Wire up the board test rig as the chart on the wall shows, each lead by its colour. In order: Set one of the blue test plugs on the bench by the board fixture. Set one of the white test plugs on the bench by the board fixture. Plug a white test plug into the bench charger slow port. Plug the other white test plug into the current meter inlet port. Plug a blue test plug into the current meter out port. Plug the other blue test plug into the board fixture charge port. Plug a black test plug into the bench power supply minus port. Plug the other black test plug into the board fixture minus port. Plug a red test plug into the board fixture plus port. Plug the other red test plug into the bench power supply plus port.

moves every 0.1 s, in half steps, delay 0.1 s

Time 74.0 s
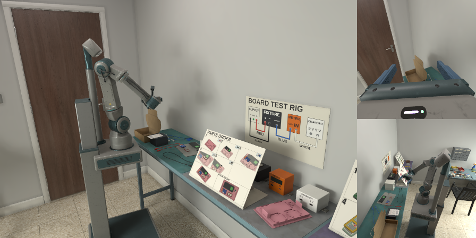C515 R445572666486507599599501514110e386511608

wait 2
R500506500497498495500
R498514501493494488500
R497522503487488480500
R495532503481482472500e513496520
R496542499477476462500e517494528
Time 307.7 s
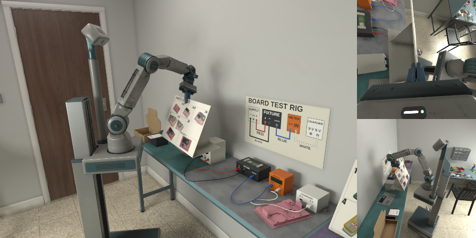C515 R509572611490580441420458457003e455507584

R566506404495492505500
R566506406
R566508406497498503500
R566508406
R566506406497498503500
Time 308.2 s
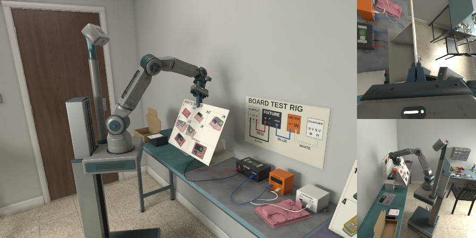C515 R524574589490578438424454454003e459509576

R565506408
R565508408
R562512412499500502500
R558520419
R547534438e537534473
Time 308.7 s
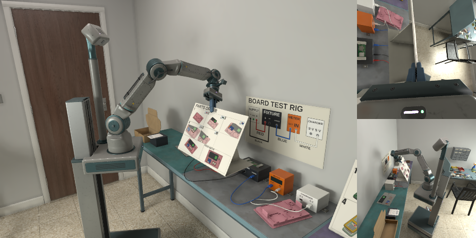C515 R542577563489578438426452453003e467515568

R536548454498500501500
R522564473
R515576485
R508584494
R505582497
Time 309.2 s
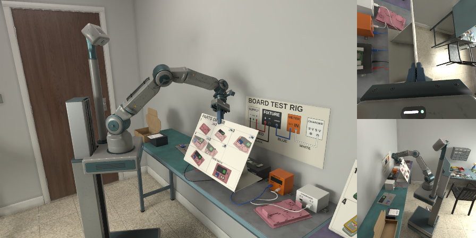C515 R550593553489577438426451453003e475523563

R504568499
R502552501
R500536500
R498530501
R499526502
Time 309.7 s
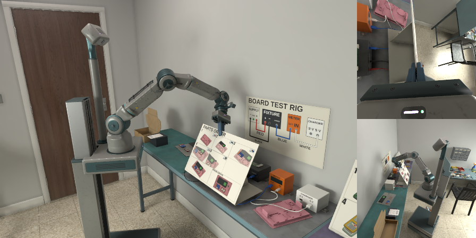C515 R550608553488577438426451453003e480529563

R500524500498500501500
R500524500
R498524499
R498514499e506510493
hold
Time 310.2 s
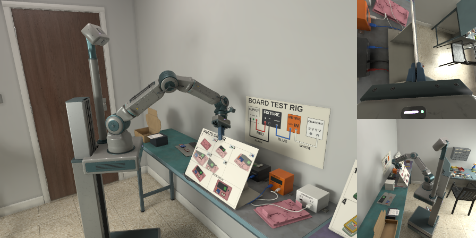C515 R550614553489576436426451454003e482531563

hold
hold
R501506498502500501537
hold
hold
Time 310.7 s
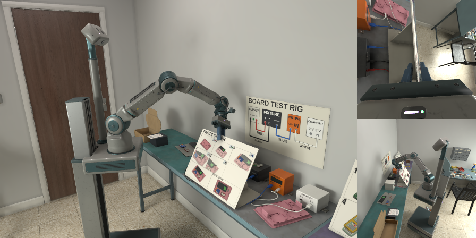C515 R550614553489576436426451454020e483532563

hold
R499496502
R509482507
R518462511500500500520
R522444517502498499500
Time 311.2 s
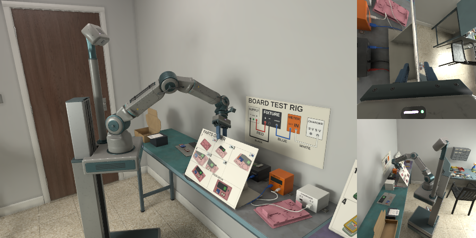C515 R552612554488577437426451454040e483532562

R517436519503498497500
R487440517508494488500
R453452514512488479500
R425460508514484471500
R415464507517482469500
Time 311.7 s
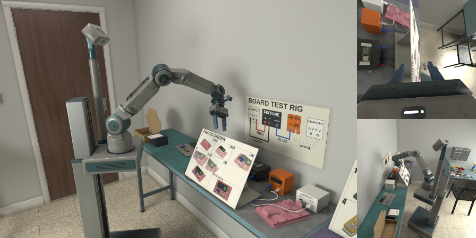C515 R550600558498580441425459448060e474522563

R414468511519482470500
R416468512519482470500
R423470509516484473500
R433474508515488477500
R450482507511490482500
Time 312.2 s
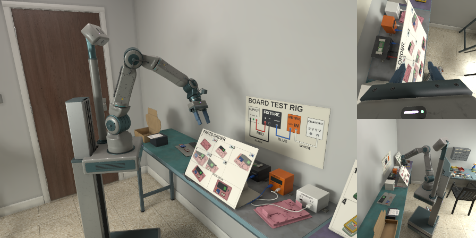C515 R527591560531584456428491431060e438499564

R466488503508492488500
R483494501
hold
hold
hold
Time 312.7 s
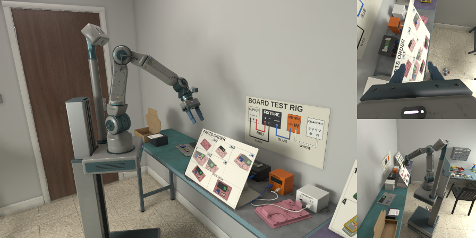C515 R521588561539584462431500428060e423494571

hold
hold
hold
hold
hold
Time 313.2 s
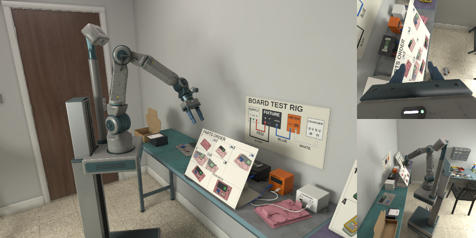C515 R521588561539584462431499428060e423494570

hold
hold
hold
hold
hold
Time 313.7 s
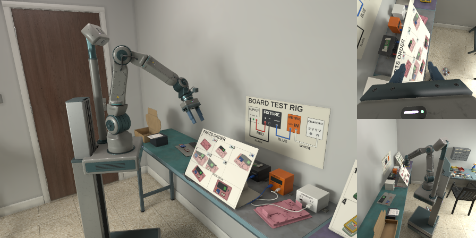C515 R521588561539584462431499428060e423494570

done
